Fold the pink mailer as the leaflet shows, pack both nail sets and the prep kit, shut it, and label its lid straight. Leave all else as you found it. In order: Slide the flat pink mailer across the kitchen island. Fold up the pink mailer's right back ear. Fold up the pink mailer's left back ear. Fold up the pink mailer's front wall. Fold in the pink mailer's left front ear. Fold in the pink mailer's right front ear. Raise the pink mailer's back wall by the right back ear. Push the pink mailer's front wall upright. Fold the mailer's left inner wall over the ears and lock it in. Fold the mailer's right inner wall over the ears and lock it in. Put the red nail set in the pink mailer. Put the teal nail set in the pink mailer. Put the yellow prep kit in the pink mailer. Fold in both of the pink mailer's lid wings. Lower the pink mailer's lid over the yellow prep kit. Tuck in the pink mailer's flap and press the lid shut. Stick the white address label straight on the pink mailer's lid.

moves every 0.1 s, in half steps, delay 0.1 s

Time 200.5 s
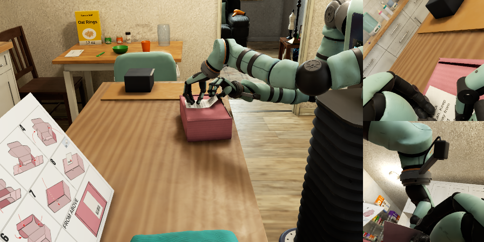C525 R525599517439531427455411500000t513534604i518544604m504543603e631615566 L509602513500600500594500466006t512470604i518452605m504452605e581563450

R500498500 Lt502499500i500501500
Lt502494499i500504499m500502500
Lt502490497i500507498m500503499
hold
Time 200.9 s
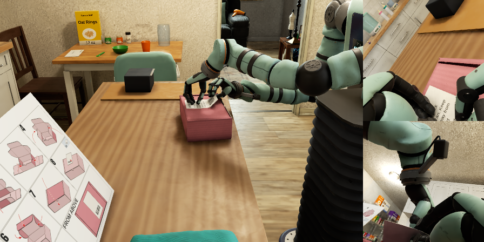C525 R525599517439531427455411500000t513534604i518544605m504543603e631615565 L510602513500600500594500466003t512469604i518454605m504453605e581563450

R500498500 Lm500502499
hold
hold
hold
